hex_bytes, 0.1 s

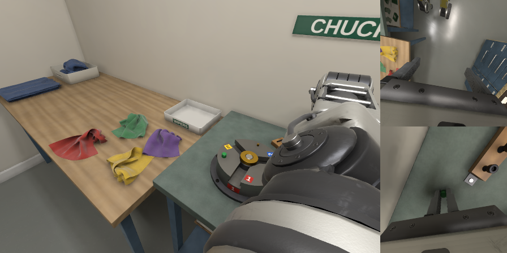R 500 482 538, 12 99 2, 13 0 -99, 15. L -366 51 -45, 0 100 0, -61 0 -80, 110. Base. Head -53 36. Camera 1358, 0 58 81, 100 0 0

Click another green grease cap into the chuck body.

7F380978A800800800FFF800800800800800800000800800800800800
